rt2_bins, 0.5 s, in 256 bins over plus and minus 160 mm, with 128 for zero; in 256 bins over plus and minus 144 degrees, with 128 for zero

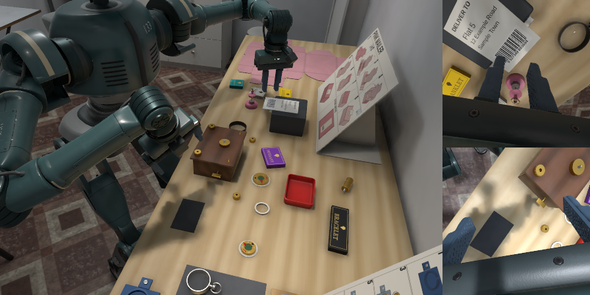R 366 -84 155, -20 43 -88, 22 89 39, 110. L 338 356 135, 0 0 -100, -62 -78 0, 29. Base. Camera 804 -472 646, -48 60 -63, 77 64 2

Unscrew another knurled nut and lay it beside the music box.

0 116 166 131 116 131 112 0 128 128 128 128 128 128 189 128 128 128
